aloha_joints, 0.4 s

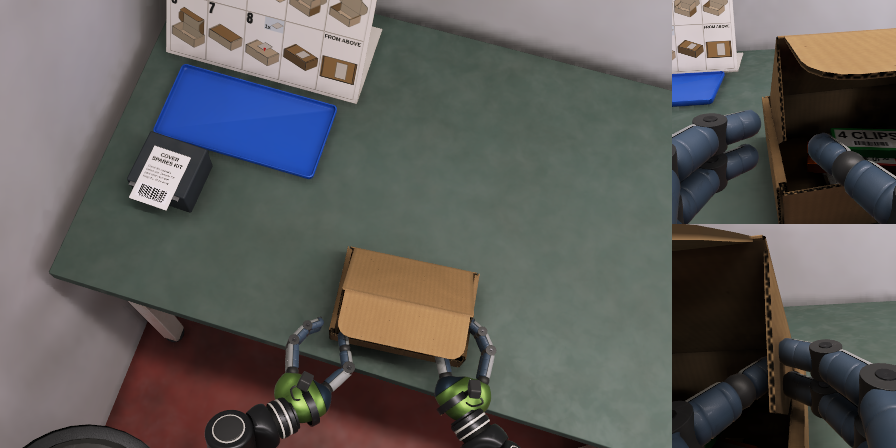R joints -9 -21 73 132 -49 -53, 451 -114 965, 100 6 0, 6 -100 0, 0, tips 0 -10 143, 12 4 144, -12 4 146. L joints 2 -33 96 96 -52 -24, 391 114 989, 97 -19 -18, -21 -97 -12, 29, tips 0 23 145, 12 -22 146, -12 -22 147. Torso joints 823. Base. Camera 127 52 2218, 35 7 -94, 19 -98 0
[0.026, -0.584, 1.671, 1.668, -0.903, -0.419, 0.23, 0.000, 0.023, 0.145, 0.012, -0.022, 0.146, -0.012, -0.022, 0.147, -0.157, -0.359, 1.283, 2.298, -0.853, -0.933, 0.00, 0.000, -0.010, 0.143, 0.012, 0.004, 0.144, -0.012, 0.004, 0.146, 0.823, 0.000, 0.000, 0.000]

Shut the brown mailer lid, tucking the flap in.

[0.022, -0.644, 2.087, 0.986, -1.237, -0.238, 0.31, 0.000, 0.029, 0.145, 0.012, -0.027, 0.146, -0.012, -0.027, 0.147, -0.162, -0.361, 1.287, 2.293, -0.844, -0.923, 0.00, 0.000, 0.005, 0.135, 0.012, -0.004, 0.141, -0.012, -0.013, 0.137, 0.823, 0.000, 0.000, 0.000]
